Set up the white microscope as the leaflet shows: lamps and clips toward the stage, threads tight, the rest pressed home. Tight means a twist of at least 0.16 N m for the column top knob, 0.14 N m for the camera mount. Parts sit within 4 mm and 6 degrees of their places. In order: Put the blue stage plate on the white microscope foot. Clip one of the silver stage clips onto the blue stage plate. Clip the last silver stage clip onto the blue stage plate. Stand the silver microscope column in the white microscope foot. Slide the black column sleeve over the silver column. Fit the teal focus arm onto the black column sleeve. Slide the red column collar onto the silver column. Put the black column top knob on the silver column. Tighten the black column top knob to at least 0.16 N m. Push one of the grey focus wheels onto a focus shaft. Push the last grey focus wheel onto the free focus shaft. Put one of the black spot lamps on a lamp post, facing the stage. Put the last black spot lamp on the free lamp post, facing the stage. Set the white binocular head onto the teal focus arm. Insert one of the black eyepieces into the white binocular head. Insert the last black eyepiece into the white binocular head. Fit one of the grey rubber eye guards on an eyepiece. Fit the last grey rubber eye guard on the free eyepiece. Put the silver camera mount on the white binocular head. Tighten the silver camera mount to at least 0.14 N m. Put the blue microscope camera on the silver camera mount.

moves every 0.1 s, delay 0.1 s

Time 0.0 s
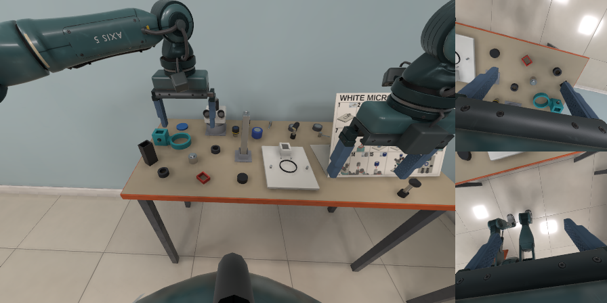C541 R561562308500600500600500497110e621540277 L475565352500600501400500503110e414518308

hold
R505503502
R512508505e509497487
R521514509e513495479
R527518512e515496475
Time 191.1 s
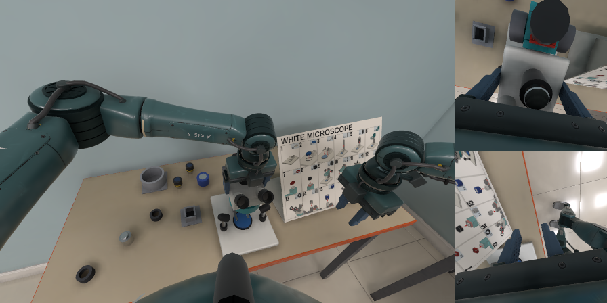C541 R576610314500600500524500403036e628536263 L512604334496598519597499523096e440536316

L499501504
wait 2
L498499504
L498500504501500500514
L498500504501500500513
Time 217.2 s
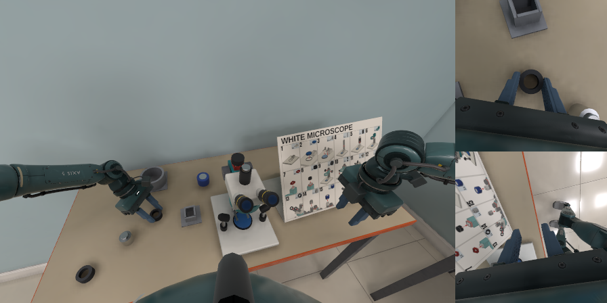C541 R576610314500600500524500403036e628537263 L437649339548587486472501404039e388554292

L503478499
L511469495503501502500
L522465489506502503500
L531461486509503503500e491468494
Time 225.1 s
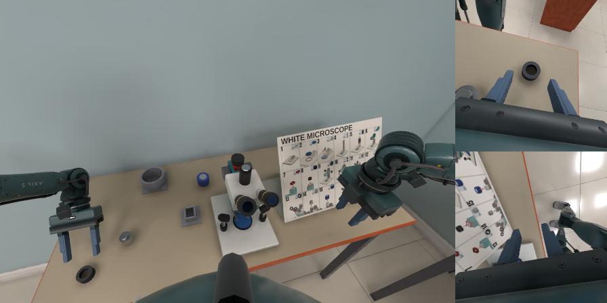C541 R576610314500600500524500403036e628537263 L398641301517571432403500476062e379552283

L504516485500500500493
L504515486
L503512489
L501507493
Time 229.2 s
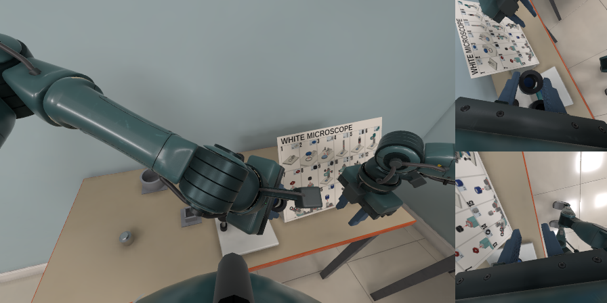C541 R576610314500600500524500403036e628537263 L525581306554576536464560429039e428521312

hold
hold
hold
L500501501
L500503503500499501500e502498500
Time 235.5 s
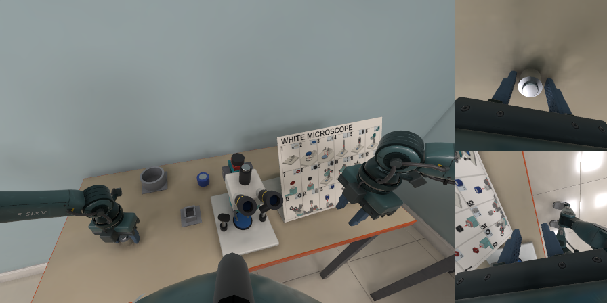C541 R576610314500600500524500403036e628537263 L420651318500600500600500498050e375549278

L500500500500500500460
L500500500500500500463
hold
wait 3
L500489500
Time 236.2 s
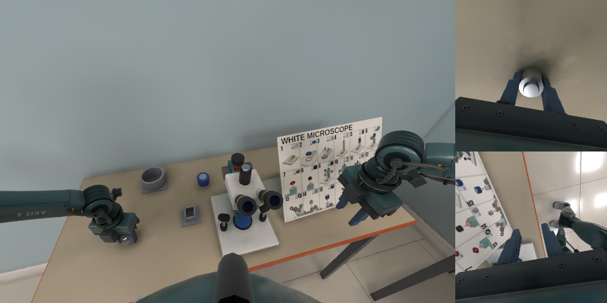C541 R576610314500600500524500403036e628537263 L420651318500600500600500498035e375549278

L503477501e496488496
L515467504
L528464506
L539462508
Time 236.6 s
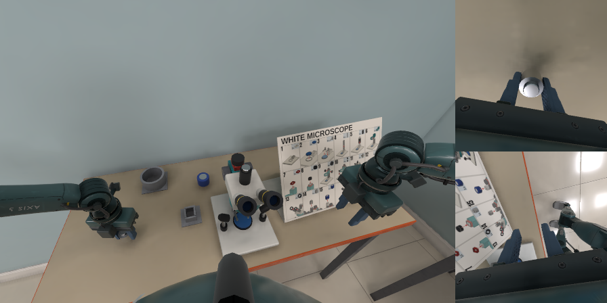C541 R576610314500600500524500403036e628537263 L422642318500600500600500498035e375546277

L544461510
L546461510
L546461509e522485529
L546461509e526483529
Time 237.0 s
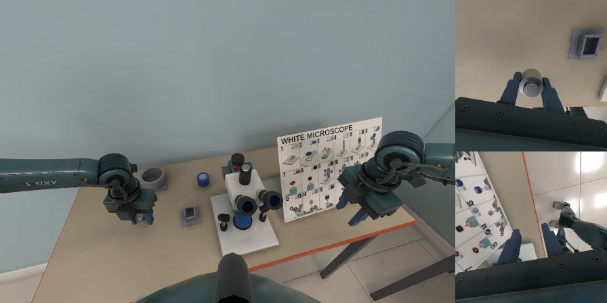C541 R576610314500600500524500403036e628537263 L440626322500600500600500498035e380542286

L546461510e526483527
L546461510500500499500e530484526
L547461509e533482525
L547460510
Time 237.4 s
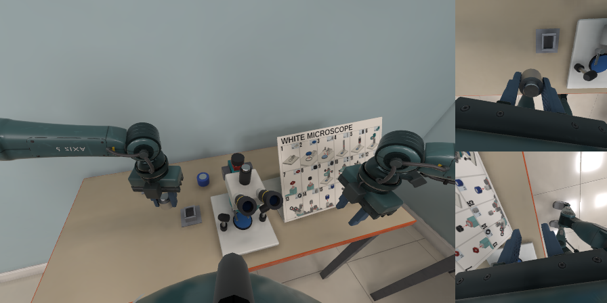C541 R576610314500600500524500403036e628537263 L460609325500600500600500498035e392534298

L546460510
L546461509
L546462509
L547462510501499500500
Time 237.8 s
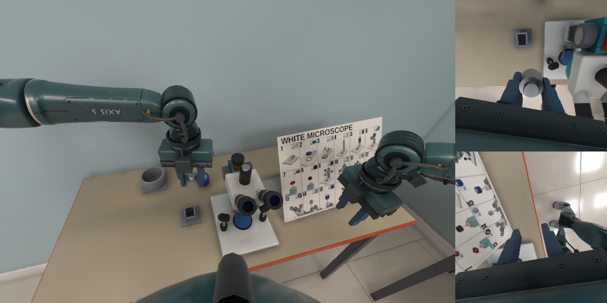C541 R576610314500600500524500403036e628537263 L479592329500600500600500497035e408527307

L548466510
L549476510
L547489509500500499500
L535502507
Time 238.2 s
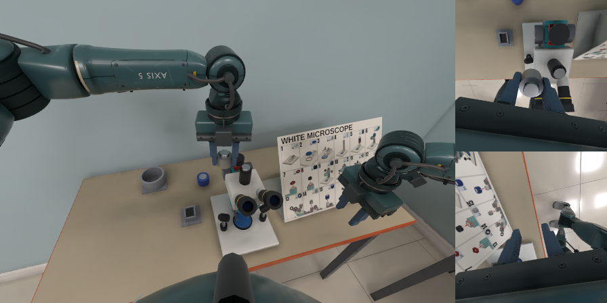C541 R576610314500600500524500403036e628537263 L500578333500600500600500498035e428521312

L521510505
L508509503
hold
hold
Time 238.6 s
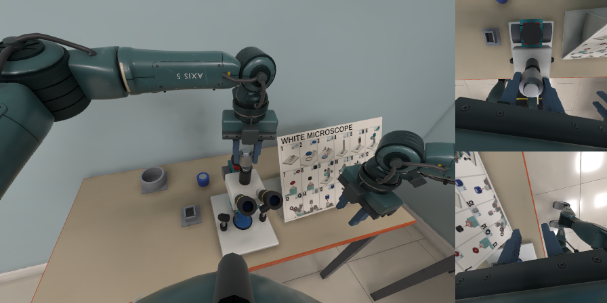C541 R576610314500600500524500403036e628537263 L511580335501600500600499498035e438522314

hold
L500500500
L501502500
L501504500
L501506500
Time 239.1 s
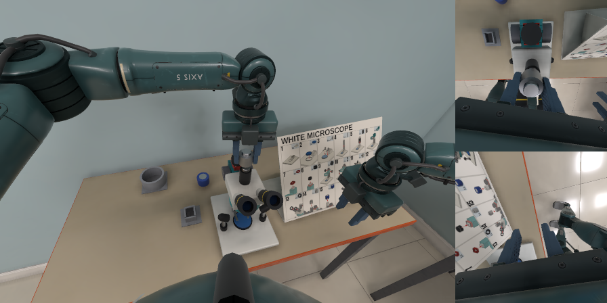C541 R576610314500600500524500403036e628537263 L511580335501600500600499498035e438522314

L501506500
L501505500501500500500
L501505500
L500506500
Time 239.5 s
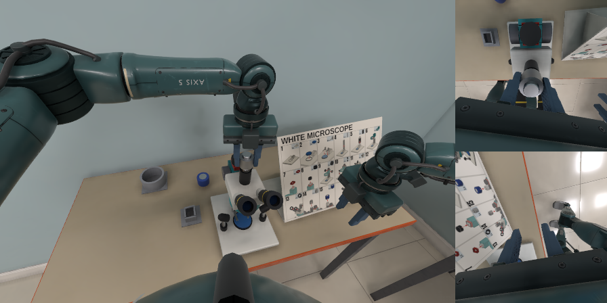C541 R576610314500600500524500403036e628537263 L511583335501600500600499498035e438524314

L500506500
L500505500
hold
hold
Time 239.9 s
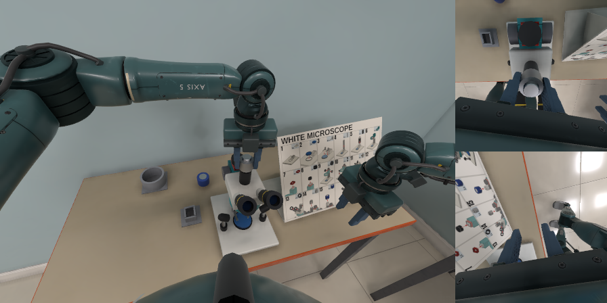C541 R576610314500600500524500403036e628537263 L511585335501600501600499498035e438525314

hold
L500500501500524500504
L500500501500547500500
L500500501500557500500
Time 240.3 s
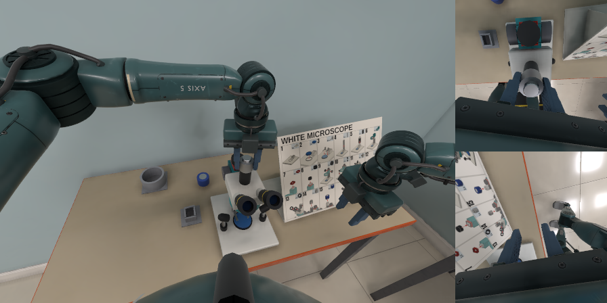C541 R576610314500600500524500403036e628537263 L511585335501600501600500495035e439525315

L500500501500557500500
L500500501500557500500
L500500501500557500500e498502500
L500500501500557500500
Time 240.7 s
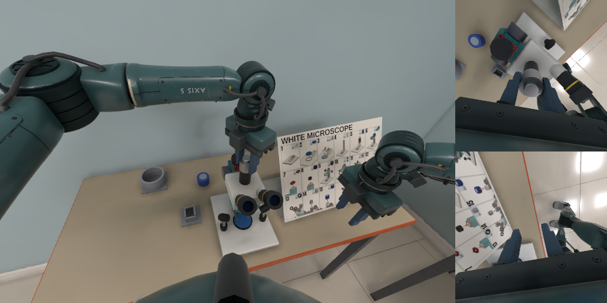C541 R576610314500600500524500403036e628537263 L511585335500600501555500417035e438528315

L500501500500558500500
L501501500500558500500
L501501500500557500500
L501501500500557500500
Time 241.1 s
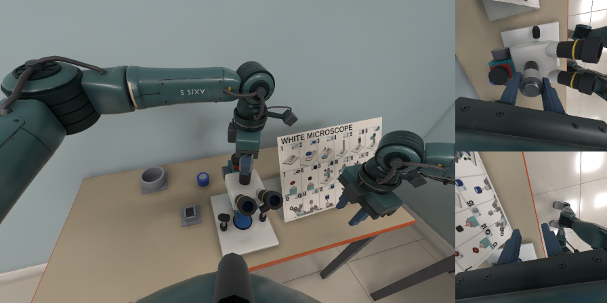C541 R576610314500600500524500403036e628537263 L511585335500600501474501403035e438529315

L500501500500558500500
L500501500500558500500
L500501499500557500500
L500501499500557500500
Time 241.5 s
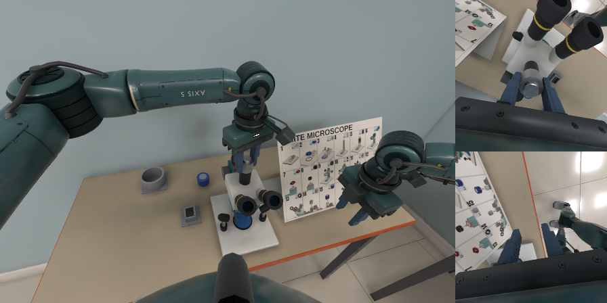C541 R576610314500600500524500403036e628537263 L511585335500600501416501446035e438531315

L500501499500558500500
L500501499500558500500
L500501499500557500500
L500501499500557500500
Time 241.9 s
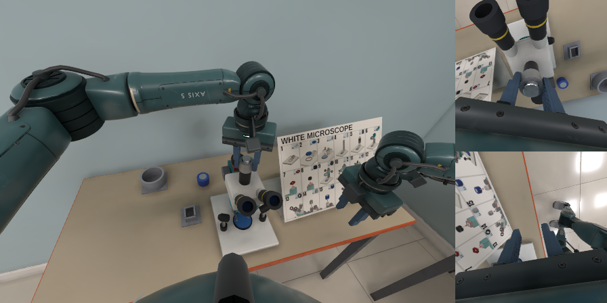C541 R576610314500600500524500403036e628537263 L511585335501600501407500537035e438532315

L500501499500554500515
L499501500500534500507
L499501500500508500500
L500500500500479500500
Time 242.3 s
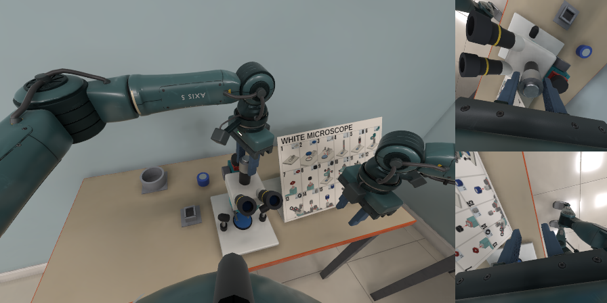C541 R576610314500600500524500403036e628537263 L511586335501600501453500588043e438533315

L501500500500457500500e502496500
L500500500500446500500
L500500500500443499500
L500500500500443499500
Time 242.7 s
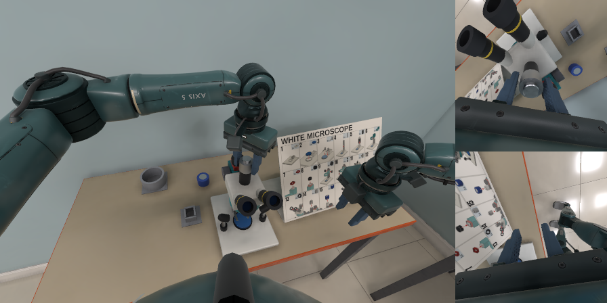C541 R576610314500600500524500403036e628537263 L511586335500600501416500554042e438533315

L500499500500443499500
L500499500500444500500
L500500500500444500500e500493499
L500500500500443499500
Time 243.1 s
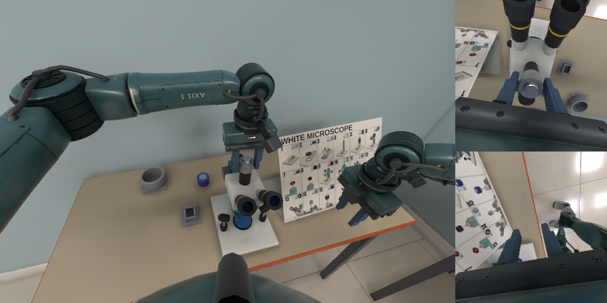C541 R576610314500600500524500403036e628537263 L511586335501600501403501474042e438532315

L500500500500443499500
L500499500500443500500
L500500500500444500500
L500500500500444499500
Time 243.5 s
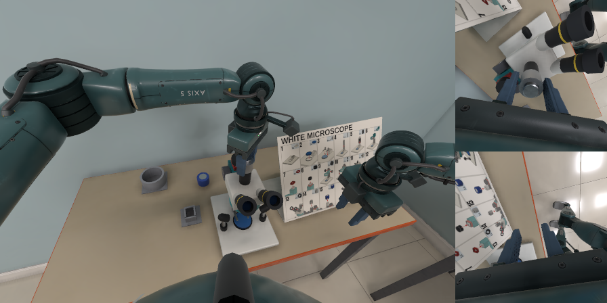C541 R576610314500600500524500403036e628537263 L511586335501600501446501416042e438529315

L500500500500444499500
L500500500500444499500
L500500500500443499500
L500500500499443500500
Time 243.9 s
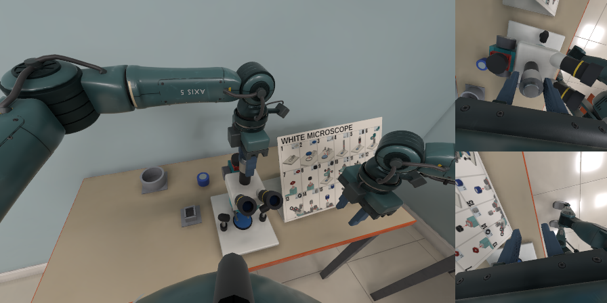C541 R576610314500600500524500403036e628537263 L511586335501600501535501406042e438528315

L500500500499444500500e502493499
L500500500500444500500
L500499500500444500500
L500500500500444500500
